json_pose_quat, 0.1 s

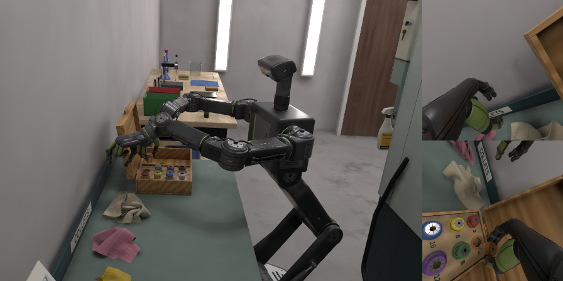R 562 -144 130, -1 -28 -96, 92 38 -12, 25, tips 15 22 124, 23 62 125, 6 62 126, -10 43 56, -22 41 51. L 704 73 206, 34 0 -94, -94 0 -34, 45, tips 15 -17 125, 24 -77 126, 6 -77 126, -10 -40 66, -21 -39 60. Base. Camera 797 1400 792, -30 -89 -35, -95 30 7
{"right": {"position": [0.562, -0.144, 0.130], "rotation": [0.075, 0.544, 0.827, -0.122], "gripper": 0.025, "thumb": [0.015, 0.022, 0.124], "index": [0.023, 0.062, 0.125], "middle": [0.006, 0.062, 0.126], "ring": [-0.010, 0.043, 0.056], "little": [-0.022, 0.041, 0.051]}, "left": {"position": [0.704, 0.073, 0.206], "rotation": [0.124, -0.697, 0.695, -0.122], "gripper": 0.045, "thumb": [0.015, -0.017, 0.125], "index": [0.024, -0.077, 0.126], "middle": [0.006, -0.077, 0.126], "ring": [-0.010, -0.040, 0.066], "little": [-0.021, -0.039, 0.060]}, "base": [0.000, 0.000, 0.000]}

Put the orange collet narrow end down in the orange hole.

{"right": {"position": [0.570, -0.140, 0.108], "rotation": [0.077, 0.544, 0.827, -0.119], "gripper": 0.010, "thumb": [0.016, 0.039, 0.120], "index": [0.022, 0.051, 0.121], "middle": [0.006, 0.055, 0.123], "ring": [-0.010, 0.044, 0.056], "little": [-0.022, 0.041, 0.050]}, "left": {"position": [0.704, 0.074, 0.206], "rotation": [0.127, -0.697, 0.695, -0.124], "gripper": 0.046, "thumb": [0.015, -0.016, 0.125], "index": [0.024, -0.078, 0.126], "ring": [-0.010, -0.040, 0.065], "little": [-0.021, -0.039, 0.059]}}
